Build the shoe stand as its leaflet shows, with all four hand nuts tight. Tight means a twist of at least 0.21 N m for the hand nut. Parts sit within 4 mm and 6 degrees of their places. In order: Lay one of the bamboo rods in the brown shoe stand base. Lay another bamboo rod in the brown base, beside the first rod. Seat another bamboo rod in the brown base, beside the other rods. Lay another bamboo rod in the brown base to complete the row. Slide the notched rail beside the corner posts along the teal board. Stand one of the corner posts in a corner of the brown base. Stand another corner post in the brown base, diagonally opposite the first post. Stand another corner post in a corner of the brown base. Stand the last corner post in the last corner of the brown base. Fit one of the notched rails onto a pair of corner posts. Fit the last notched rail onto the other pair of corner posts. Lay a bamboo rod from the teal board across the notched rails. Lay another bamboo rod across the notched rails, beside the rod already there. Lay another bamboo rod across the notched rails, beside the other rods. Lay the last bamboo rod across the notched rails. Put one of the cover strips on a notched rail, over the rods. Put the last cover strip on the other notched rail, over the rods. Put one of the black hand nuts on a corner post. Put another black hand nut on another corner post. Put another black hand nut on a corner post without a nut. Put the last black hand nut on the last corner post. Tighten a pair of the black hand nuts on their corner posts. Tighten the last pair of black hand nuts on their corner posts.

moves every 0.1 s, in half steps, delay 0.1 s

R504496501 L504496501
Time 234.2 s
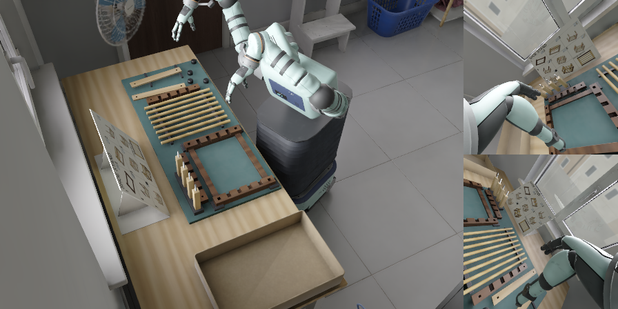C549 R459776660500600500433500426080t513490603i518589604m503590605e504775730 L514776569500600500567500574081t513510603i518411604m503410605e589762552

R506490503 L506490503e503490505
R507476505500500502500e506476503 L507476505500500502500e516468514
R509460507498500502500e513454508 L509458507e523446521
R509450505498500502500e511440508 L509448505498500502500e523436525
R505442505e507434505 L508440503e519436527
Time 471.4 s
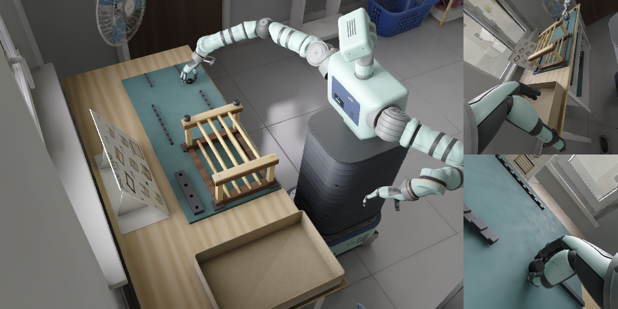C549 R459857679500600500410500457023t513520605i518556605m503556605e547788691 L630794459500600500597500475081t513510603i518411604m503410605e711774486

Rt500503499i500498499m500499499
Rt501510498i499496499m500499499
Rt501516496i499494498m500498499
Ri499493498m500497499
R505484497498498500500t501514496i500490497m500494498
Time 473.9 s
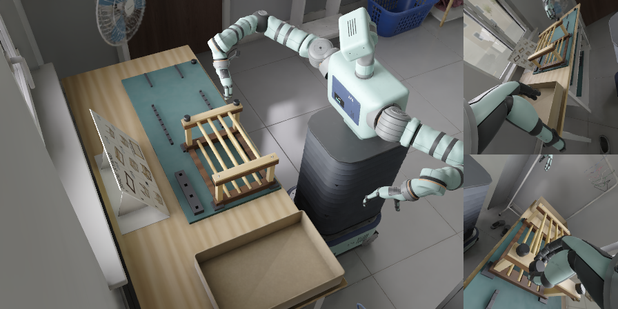C549 R506806599500600500526500404020t513522604i518554605m504555605e539773681 L630794459500600500597500475081t513510603i518411604m503410605e711774486

R557486407498454500500
R555496407498454500500
R557500407498454500500
R557500407498452500500
R557500407500452500500
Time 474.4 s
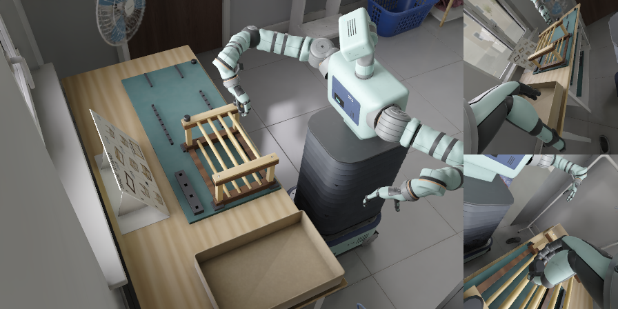C549 R521804573500600500565500424020t513522604i518554605m504555605e528777658 L630794459500600500597500475081t513510603i518411604m503410605e711774486

R559500407500454500500
R557500407498454500500
R557500409498454502500
R557500409498454502500
R557502409498454500500
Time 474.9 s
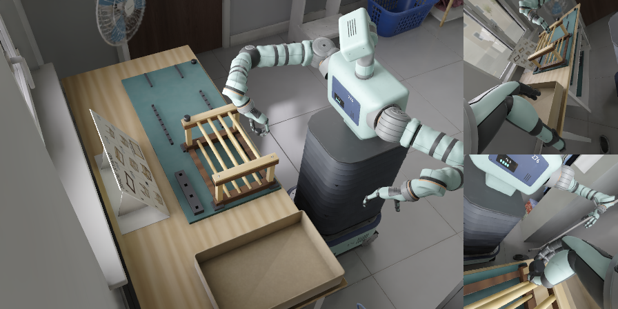C549 R538805544500600500594500465020t513522604i518554605m504555605e528777618 L630794459500600500597500475081t513510603i518411604m503410605e711774486

R554500410498456500500
R544510427500464502500e553508392
R528528457500478502500
R512528484498490502500
R504512499
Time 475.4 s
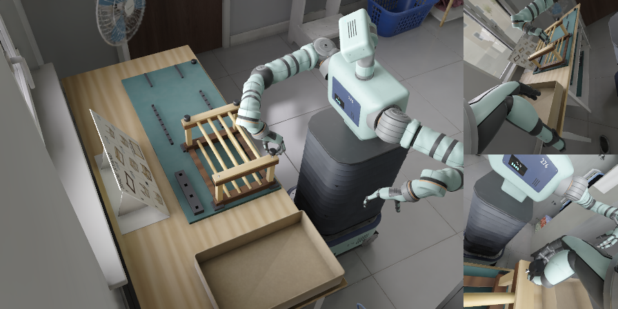C549 R548810527500600501600500492020t513522604i518554605m504555605e538779596 L631794458500600500597500475081t513510603i518411604m503410605e711774486

R501500504
hold
hold
hold
Rt502514496i499492497
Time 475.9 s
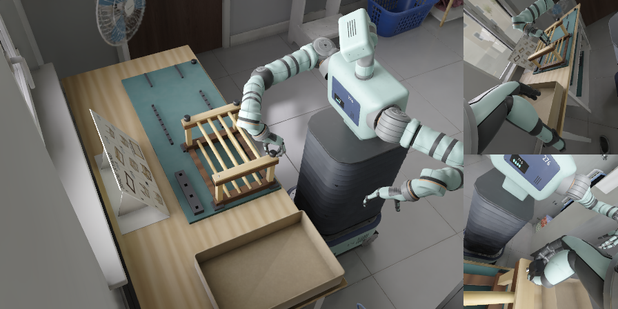C549 R548811527500600500600500493020t513522604i518554605m504555605e539780596 L631794459500600500597500475081t513510603i518411604m503410605e711774486

hold
hold
R501498508
hold
hold
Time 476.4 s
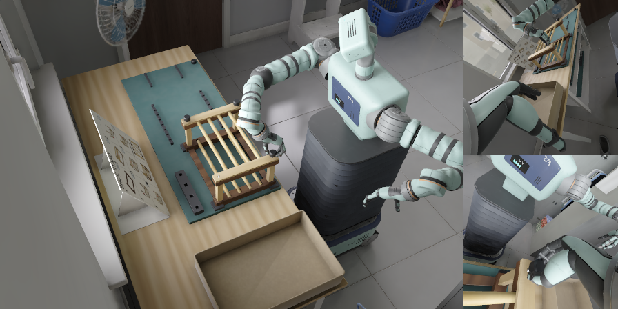C549 R548811528500600500600500493020t513522604i518555605m504555605e538780596 L631794459500600500597500475081t513510603i518411604m503410605e711774486

hold
R501502506498500498500
R501506508497500495500
R501504506
hold
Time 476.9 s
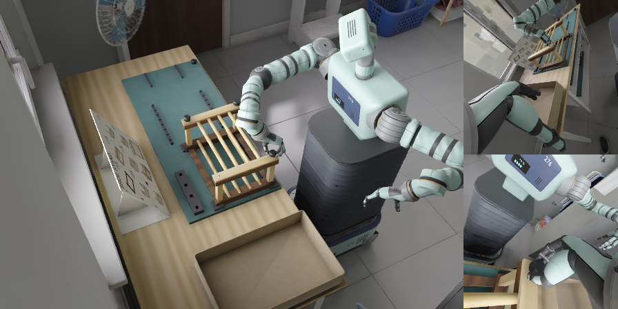C549 R548812528502600499600498492020t513522604i518555605m504555605e538782597 L631794459500600500597500475081t513510603i518411604m503410605e711774486

hold
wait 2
R501500504498500502500
R501502504
R502502502500500502500
R502502502500502502500
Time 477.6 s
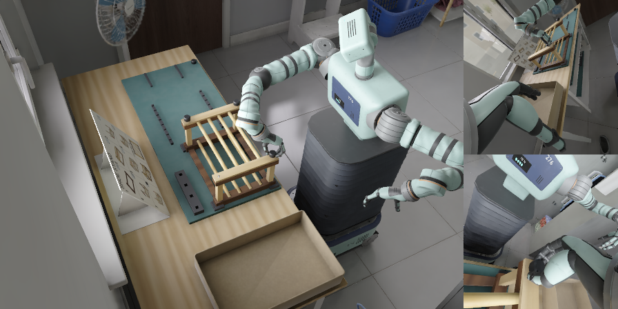C549 R548813528501600498600499493020t513522604i518555605m504555605e537782598 L630794459500600500597500475081t513510603i518411604m503410605e711774486

R502502502500514500500
R502502502500530500500
R501502504500556498500
R499502504500580498500
R499502504500596498500
